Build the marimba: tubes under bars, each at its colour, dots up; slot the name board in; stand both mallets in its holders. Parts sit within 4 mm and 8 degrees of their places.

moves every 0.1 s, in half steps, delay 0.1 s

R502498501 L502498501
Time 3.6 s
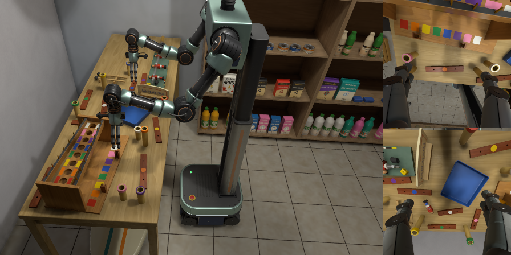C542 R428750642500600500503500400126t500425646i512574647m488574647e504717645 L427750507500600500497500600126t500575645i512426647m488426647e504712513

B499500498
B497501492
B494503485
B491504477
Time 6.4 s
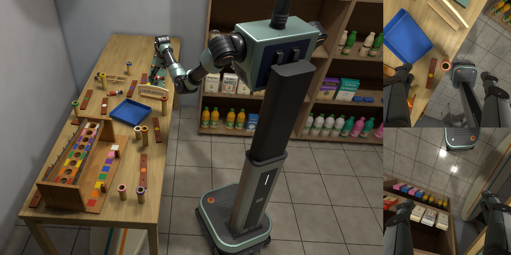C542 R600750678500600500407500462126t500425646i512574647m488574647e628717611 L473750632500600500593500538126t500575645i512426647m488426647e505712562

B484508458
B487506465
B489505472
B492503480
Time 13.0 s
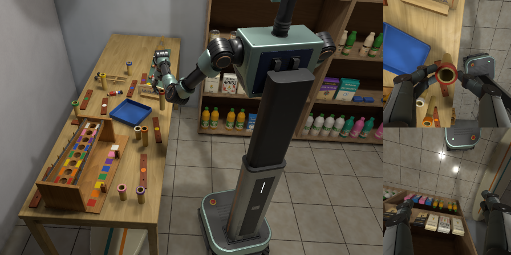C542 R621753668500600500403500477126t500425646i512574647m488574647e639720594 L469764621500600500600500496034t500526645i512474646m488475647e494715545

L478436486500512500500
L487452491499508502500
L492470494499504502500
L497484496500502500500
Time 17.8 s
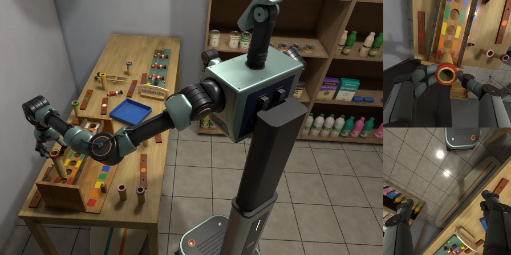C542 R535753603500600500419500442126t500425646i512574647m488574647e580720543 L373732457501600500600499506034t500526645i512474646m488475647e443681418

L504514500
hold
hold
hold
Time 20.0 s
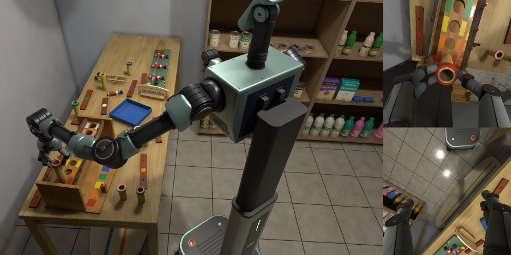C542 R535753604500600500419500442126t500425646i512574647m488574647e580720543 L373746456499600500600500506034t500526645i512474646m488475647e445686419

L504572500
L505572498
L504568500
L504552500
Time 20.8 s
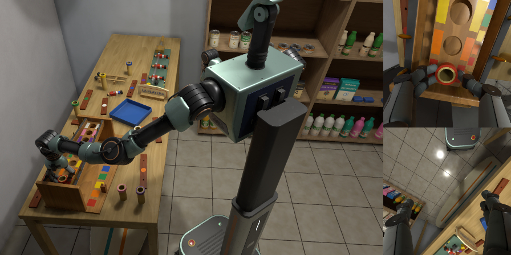C542 R535753604500600500419500442126t500425646i512574647m488574647e580720543 L373771456500600500600500506035t500526645i512474647m488475647e447696430

Lt500503500i500497500m500497500
Lt500503500i500497500m500496500
Lt500503500i500497500
Lt500503500
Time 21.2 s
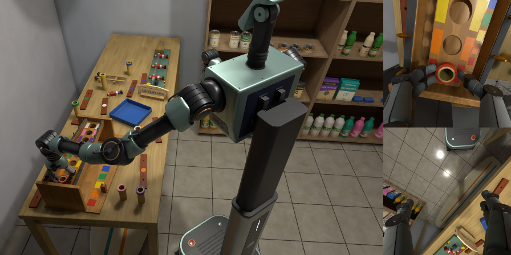C542 R535753604500600500419500442126t500425646i512574647m488574647e580720543 L373771455499600500600501506040t500529645i512471647m488472646e447696430

L502494501
L502478501t500501500
L504458502i500501500m500499500
L505440503i500501500
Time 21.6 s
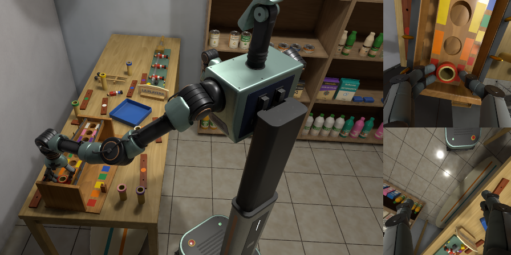C542 R535753604500600500419500442126t500425646i512574647m488574647e580720543 L373768456499600500600501506044t500532645i512469647m488470646e447695429

L508434506500502500500t500504500i500496500m500495500
L522444527501510498500
L539458555500520496500
L557472580497528494500
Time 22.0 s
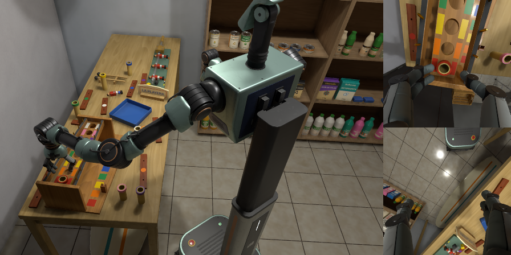C542 R535753603500600500419500442126t500425646i512574647m488574647e580720543 L376757460500600501600500501051t500534645i512467647m488467646e447692424

L570482598495532493500
L578488605497532494500
L580492601496530495500
L582498601497528496500
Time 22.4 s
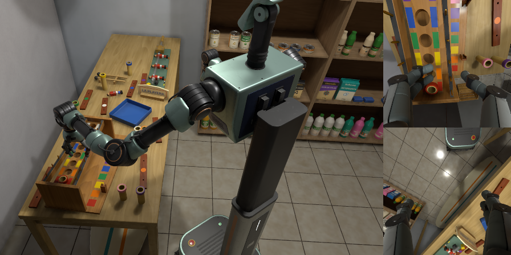C542 R535753604500600500419500442126t500425646i512574647m488574647e580720543 L390754481504600497597495478052t500535645i512466647m488466646e449699431

L582504601499526497500
L582512601501524498500
L583516599504522497500
L585520600505522498500
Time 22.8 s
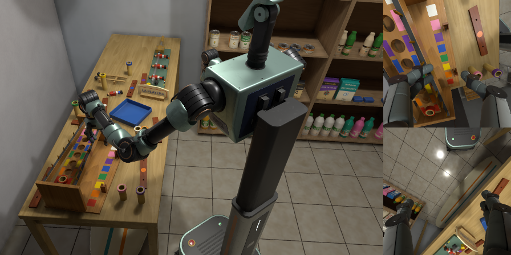C542 R535753604500600500419500442126t500425646i512574647m488574647e580720543 L408756503505600495591493460052t500535645i512466647m488466646e457710447

L584522597504520500500
L585524595504518502500
L586524593504518502500
L585526595504518502500
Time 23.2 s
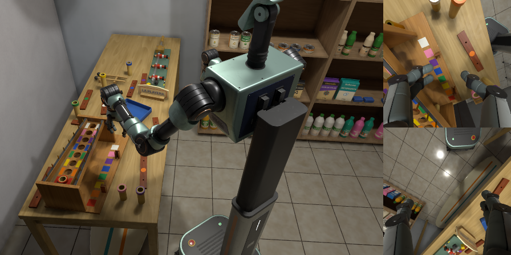C542 R535753604500600500419500442126t500425646i512574647m488574647e580720543 L423760522505600497585495448052t500535645i512466647m488466646e471717463

L582526593503516504500
L578526591503516506500
L571524583504516505500
L562522567503514504500
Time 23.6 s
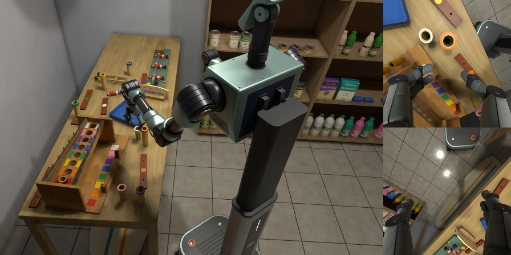C542 R535753604500600500419500442126t500425646i512574647m488574647e580720543 L443767545501600499577498436052t500535645i512466647m488466646e486719479

L545520547503510504500
L524522524
L510524507
L503516499
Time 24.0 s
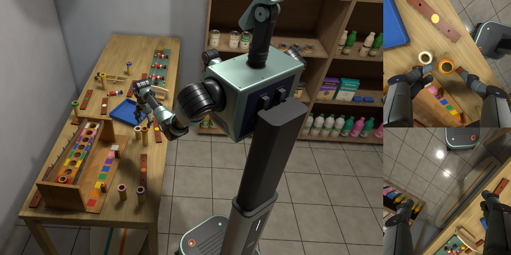C542 R536753604500600500419500441126t500425646i512574647m488574647e580720543 L451772554499600500573500432052t500535645i512466647m488466646e494717487

hold
hold
L502496496500502500500
hold
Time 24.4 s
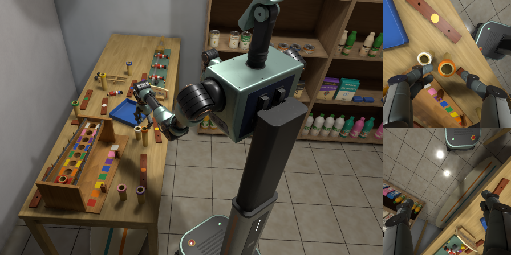C542 R535753604500600500419500442126t500425646i512574647m488574647e580720543 L451774554500600500573500432052t500535645i512466647m488466646e494717487

L501498498500500500500
hold
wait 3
L499498497
L497498496
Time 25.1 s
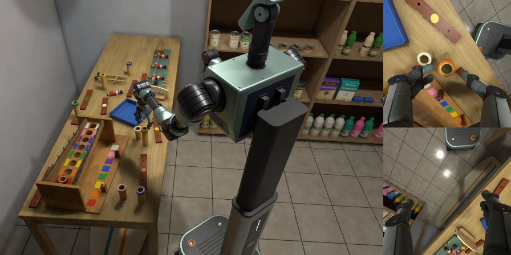C542 R536753604500600500419500442126t500425646i512574647m488574647e580720543 L451774554500600500573500431052t500535645i512466647m488466646e494717487

hold
hold
hold
L502516496
L503534495t500496500i500504500m500504500
